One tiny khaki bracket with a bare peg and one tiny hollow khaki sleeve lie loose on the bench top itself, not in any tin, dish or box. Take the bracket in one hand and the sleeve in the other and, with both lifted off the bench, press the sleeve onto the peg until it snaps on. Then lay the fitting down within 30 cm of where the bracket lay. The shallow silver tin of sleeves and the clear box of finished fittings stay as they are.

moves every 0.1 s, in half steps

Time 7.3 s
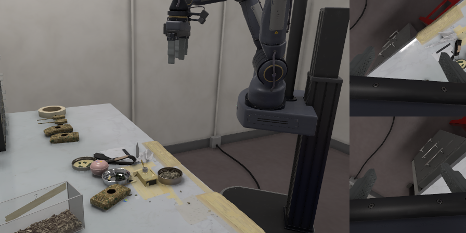C518 R508542592500600500471500404110e576468627 L502537512500600500471500404110e578462507

R503498500 L503498500500500500460
L507506486500502500460
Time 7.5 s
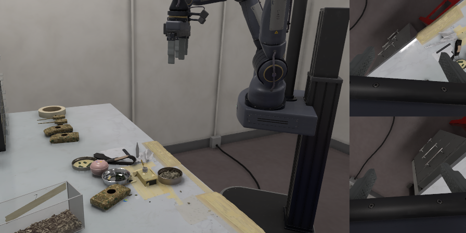C518 R508542592500600500471500404110e576468627 L502537512500600500471500404110e578462507

L511520463500506500460
L516536435500512500460
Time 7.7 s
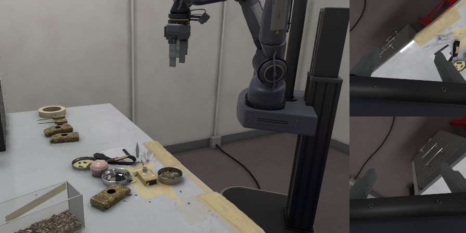C518 R508542592500600500471500404110e576468627 L503540507500600500468500405086e579462507

L523550411500518500460
R503500503 L525556402498518501460
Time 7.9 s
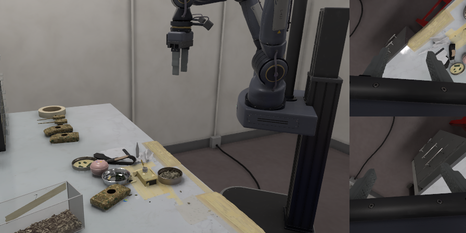C518 R508542592500600500471500404110e576468627 L505546496500600500461500408057e579462507

L527558398498518501460
L528560395500520500466
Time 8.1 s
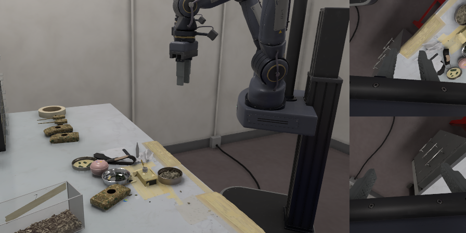C518 R508542592500600500471500404110e576468627 L508553485500600500455500411028e577462507

L526558396500520500500
L526556399498520501500
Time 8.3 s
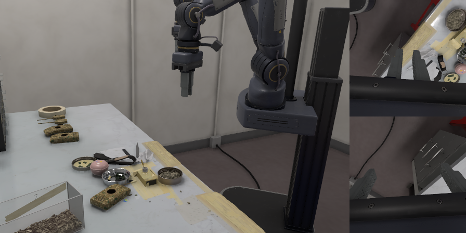C518 R508542592500600500471500404110e576468627 L511560474500600501448501414016e573464506

L527558398498520501500
L526556399498518501500
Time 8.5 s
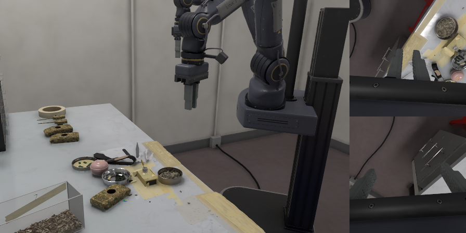C518 R508542592500600500471500404110e576468627 L514566462500600500442501418016e568466503

L526556399498518501500
L524558397498520501500
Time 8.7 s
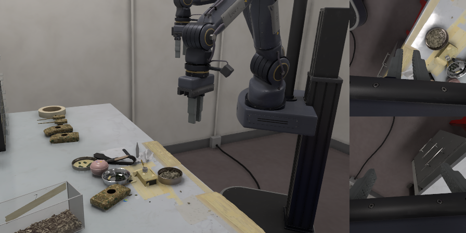C518 R508542592500600500471500404110e576468627 L516573451500600500437500422016e563469499

L526558399500520500500
L524554406500518500500
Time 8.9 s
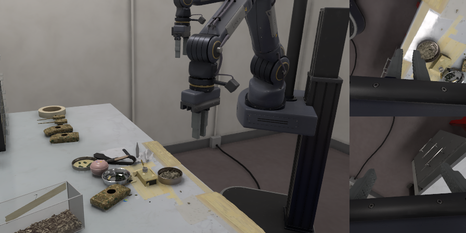C518 R508542592500600500471500404110e576468627 L519580440501600501432501427016e558475493

L521550418498516501500
L516544443498512501500
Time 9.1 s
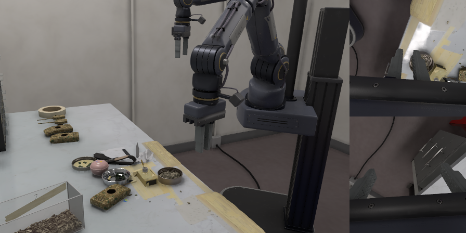C518 R508542592500600500471500404110e576468627 L521585431500600501428501431016e555481487

L510536471498506501500
L504520492
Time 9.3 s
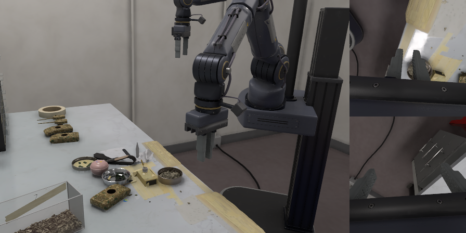C518 R508542592500600500471500404110e576468627 L522589429500600501427500432016e554484484

L502508499498502501500
hold
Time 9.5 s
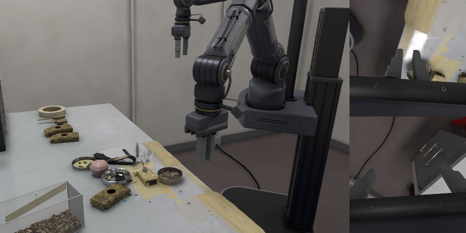C518 R508542592500600500471500404110e576468627 L521590429500600500426500433016e554484484

R503498500
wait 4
L503496503
